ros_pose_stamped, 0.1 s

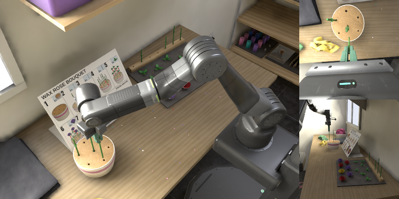R 435 514 1069, 0 0 -100, 0 -100 0, 5. Base. Camera -121 824 1988, 45 -47 -76, -72 -69 0
pose: {position: {x: 0.4355, y: 0.5140, z: 1.0691}, orientation: {x: 1.000, y: 0.000, z: 0.000, w: 0.001}}
gripper: {position: 0.0051}
base: {forward: 0.0000, left: 0.0000, turn_left: 0.000}

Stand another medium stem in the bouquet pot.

pose: {position: {x: 0.4320, y: 0.5138, z: 1.0641}, orientation: {x: 1.000, y: 0.000, z: 0.000, w: 0.001}}
gripper: {position: 0.0045}
base: {forward: 0.0001, left: 0.0000, turn_left: 0.000}
